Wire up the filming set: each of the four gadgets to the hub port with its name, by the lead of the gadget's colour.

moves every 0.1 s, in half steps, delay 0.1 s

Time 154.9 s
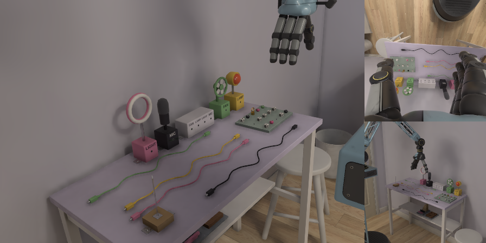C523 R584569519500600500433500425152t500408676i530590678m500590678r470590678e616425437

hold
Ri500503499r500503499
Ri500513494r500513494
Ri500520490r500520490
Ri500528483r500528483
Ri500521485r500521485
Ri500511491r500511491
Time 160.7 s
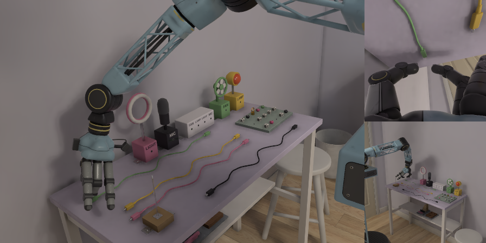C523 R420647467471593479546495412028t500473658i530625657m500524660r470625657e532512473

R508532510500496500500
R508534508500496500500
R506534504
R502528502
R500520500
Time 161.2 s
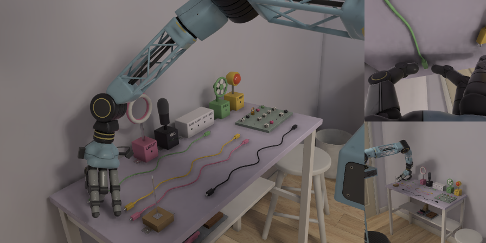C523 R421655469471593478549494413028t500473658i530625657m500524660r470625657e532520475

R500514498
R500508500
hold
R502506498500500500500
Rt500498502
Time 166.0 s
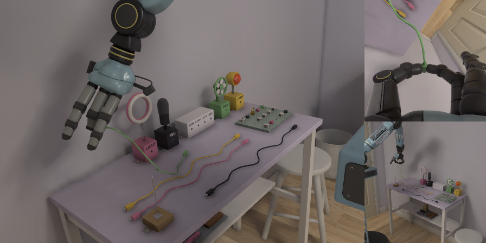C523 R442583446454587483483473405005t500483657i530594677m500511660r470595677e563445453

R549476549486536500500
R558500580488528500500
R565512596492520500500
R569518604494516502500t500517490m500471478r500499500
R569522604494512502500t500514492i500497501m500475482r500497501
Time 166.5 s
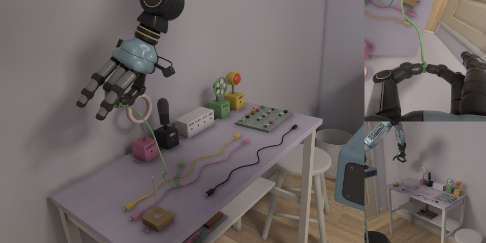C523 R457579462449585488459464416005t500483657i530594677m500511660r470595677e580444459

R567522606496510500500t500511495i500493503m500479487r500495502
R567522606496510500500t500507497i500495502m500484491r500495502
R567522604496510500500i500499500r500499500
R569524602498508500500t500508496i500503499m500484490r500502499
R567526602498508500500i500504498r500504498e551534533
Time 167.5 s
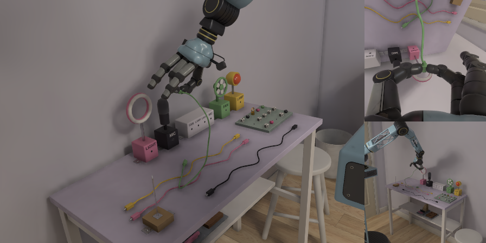C523 R493594517447584490447458426006t500482657i530593676m500511660r470594677e612467480

R550564583500506500500
R544578575
R538592567500504500500t500509495i500501500m500483489r500501500
R534600557t500511494m500480486
R529604551500502500500t500509495i500499501m500483488r500499500
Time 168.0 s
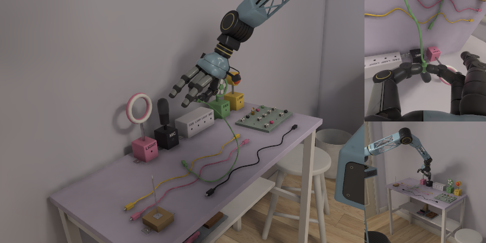C523 R506615538446584491445457429006t500482657i530594676m500511660r470595677e617489490

R523606545t500511494i500499500m500480486r500499500
R519608542500504498500i500499501m500480487r500499500
R513604538
R501582534500506500500t500513493m500477484
R491560528500508500500t500515491m500474481r500501500
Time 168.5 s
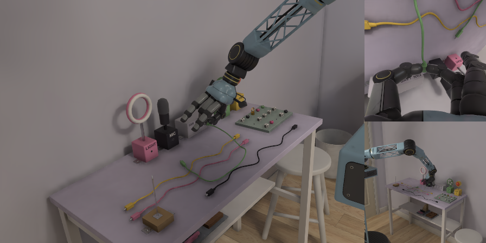C523 R511643550447584491443456430005t500482657i530594677m500511660r470593677e616514497

R485532520t500517490i500501499m500472478
R486512510t500519489m500469476
R492500506t500517490i500500499m500471478r500499500
Rt500514492i500497501m500475482r500497501
Rt500511494i500493503m500479486r500495502
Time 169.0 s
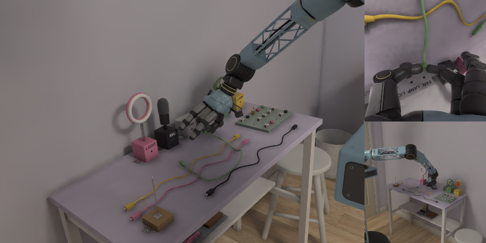C523 R508649554446584493441456432005t500483657i530594676m500511660r470594677e612518498

Rt500507496i500495502m500484490r500495502
Ri500499500r500499500
Ri500503499r500502499
hold
R492500504500502500500t500508496i500504499r500503499
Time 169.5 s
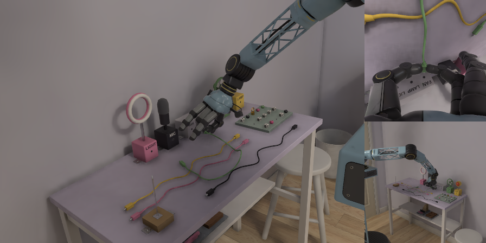C523 R508649554446584493441457432006t500482657i530592677m500511660r470591678e612518498

R484500510
R478500515498504500500
R476498517
R480498513
R488500508
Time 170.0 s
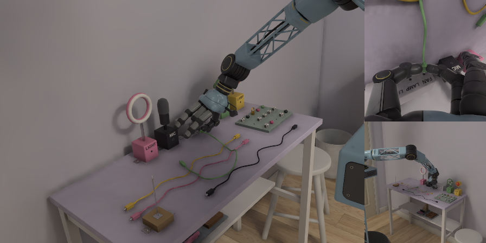C523 R503649557446584493440456434006t500482657i530594677m500511660r470593677e607520498

R492500506r500501499
R494498506
R492500506
R490502506
R486502508
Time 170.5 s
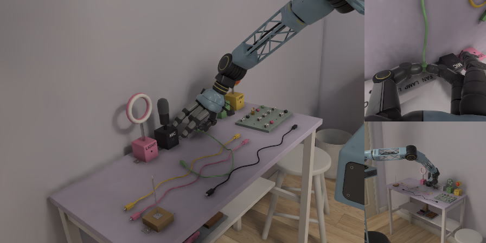C523 R502649559446584493440456434006t500482657i530594677m500511660r470594676e605522499

R484502510t500510495i500501499m500482488r500501500
R484502510t500512494m500479485
R484502510t500514493m500476483
R488504508t500516492m500473481
Rt500518490m500471479
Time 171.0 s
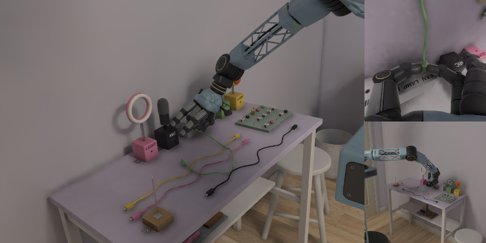C523 R500649560446584493439456434005t500482656i530595676m500511659r470595676e603524499

Rt500519489m500470477
hold
hold
hold
hold
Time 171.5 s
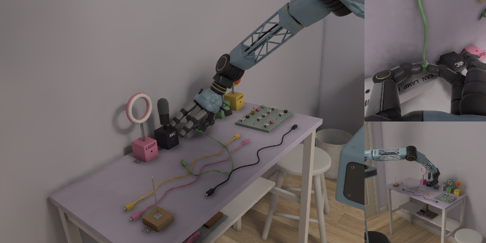C523 R500649560446584494440456434005t500483656i530595676m500511659r470595676e603524499

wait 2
R494500504t500510495m500483490
R498500502t500499500m500499500
R500500500m500500501
Rt500499500m500501500
Rt500499500
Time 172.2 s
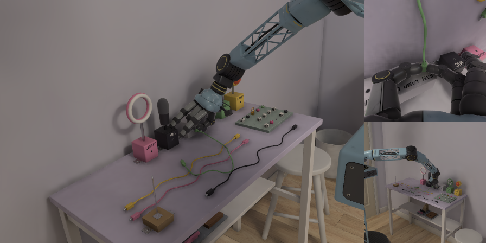C523 R500649560446584494440456434009t500481657i530595676m500513660r470595676e604523499

R500500498m500501499
R506498494t500495500i500502499m500505499r500502499
R516494486500502498500t500490501i500514493m500512500r500515492
R531478473498508496500t500489501i500520489m500510500r500517491
R547460469496516494500t500495501i500517490r500516490
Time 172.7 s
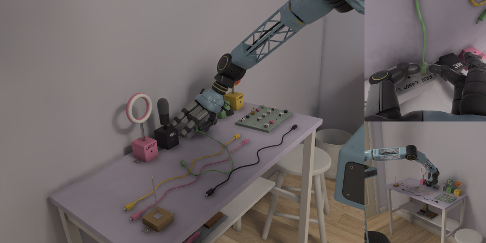C523 R503647557447585494437456436026t500473657i530607670m500522660r470607670e607518498

R561450480494526490500t500500501i500515489r500515489
R572452500490536486500t500503500i500511491r500513490
R577462524488542484500i500508493
R581470538488544484500i500505496r500505496e477430481
R581476546488544482500e470444483
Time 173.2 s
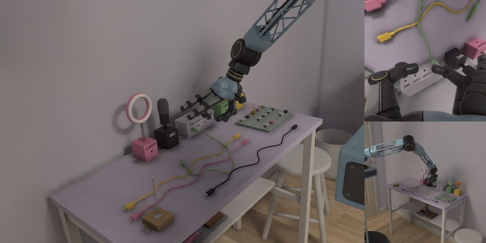C523 R523636559456590503415460464027t500474657i530624658m500524660r470624658e608495493

R579476548488546482500e464454485
R579480550488546482500
R579482550489544480500t500500501
R579484550489544480500
R577484548490544482500
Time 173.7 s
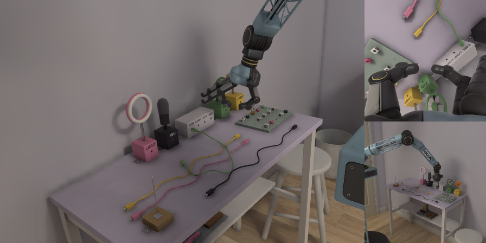C523 R545631572473596508404473508027t500474658i530625657m500524660r470625657e600486490

R577488550488544482500
R575488552488544482500
R575490552490544482500
R575492550490544482500
R565502544490540482500
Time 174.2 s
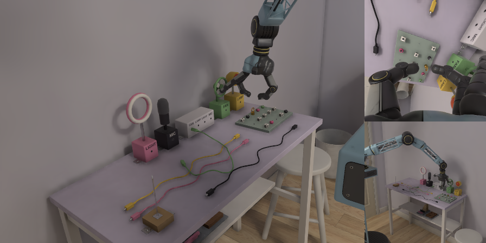C523 R567628586491599504413490549027t500474658i530625657m500524660r470625657e592491491

R549514535492534484500
R527522519496522490500
R508520506498512494500
R502512500
hold
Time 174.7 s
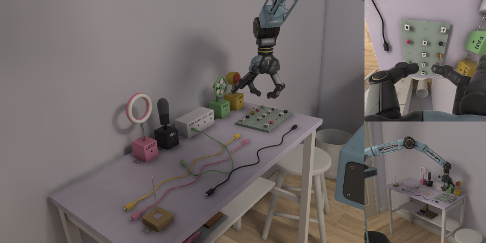C523 R574632590499600500424499565027t500474658i530625657m500524660r470625657e588500494

hold
hold
Rt500496502m500504503
Rt500475512i500498501m500525513r500498501
Rt500440512i500496502m500560513r500499500
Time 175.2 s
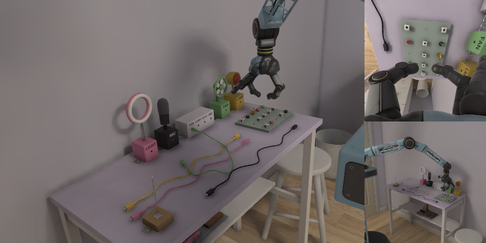C523 R574632590499600501424499565040t500468662i530624657m500531665r470624658e588500494

Rt500423500i500496502m500573503r500496501
Rt500432488i500497501m500562490r500496501
Rm500536487
Ri500499500m500520489
Rt500490493m500510494
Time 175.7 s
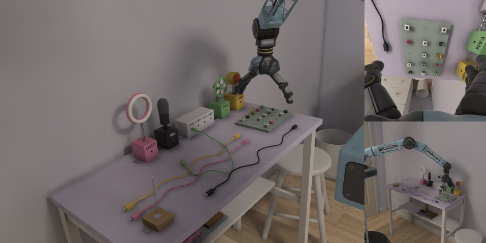C523 R574632590499600501424499565152t500386660i530619660m500613663r470617661e588500494

hold
Rr500502499
R500502500t500504504i500496502m500495502r500496502
R500506500t500509508i500492504m500491505r500492505
R502512500500502500500t500511510i500490507m500489508r500488508
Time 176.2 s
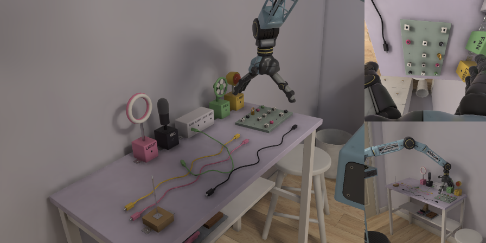C523 R574633590499600501424499565152t500384659i530614662m500612663r470614663e588500494

R502518500t500511509i500489508m500489508r500488508
R502520500t500511508i500489508m500488508r500490507
R500522500t500512508i500488508m500488508r500490507
R500522500t500511508i500488508m500489507r500490507
R500522500500500498500t500499500i500499500m500501499r500499500
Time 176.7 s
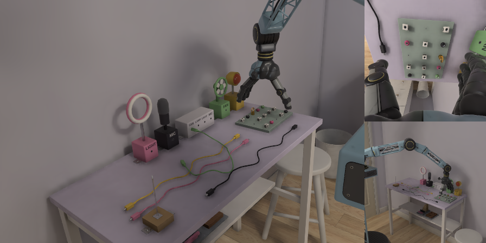C523 R575638590499600501424499565152t500399671i530597674m500596675r470598674e588505495

R502520500t500507503i500495502m500497501r500495502
R502520500500502500500t500506503i500498501m500499501r500498501
R502522500m500498502
R500522500i500498502m500497502r500498502
R500524500i500499500m500498501r500499500
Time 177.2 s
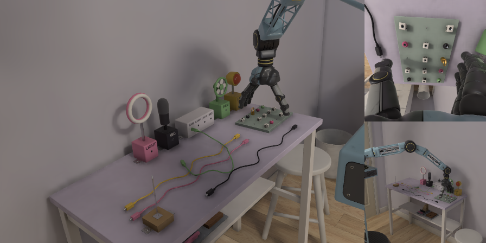C523 R575644591500600500425500566152t500406675i530594676m500594676r470595676e588509496

R500526500t500510504i500494502m500493502r500494502
R500528498t500499499i500499500m500499500r500499500
R500528500t500507503i500496503m500496502r500495503
R500526500t500496498i500497501m500498500r500496501
R500522500t500501500i500493501m500494501r500493501
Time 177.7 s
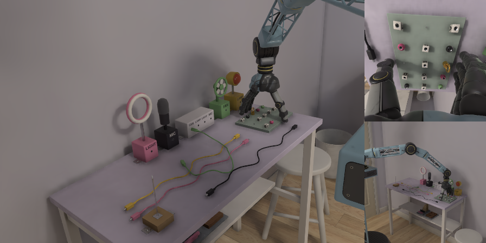C523 R575651590500600500425500566152t500410677i530589678m500589678r470589678e588515497

R500512500t500497499i500496500
Rt500501500i500501499m500499500r500499500
R502504498t500511504i500497502m500496502r500496502
Rt500520506i500492503m500492503r500491503
R500504498500500500500t500525507i500488504m500487504r500487504
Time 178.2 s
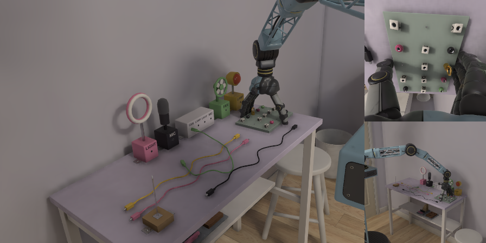C523 R575652591500600500425500566152t500410676i530586679m500586679r470586678e588516497

R500504500
R500502500i500488503m500487503r500487503
R500500500
R500494498i500489503
R500486498r500488504
R500482500
R500482502
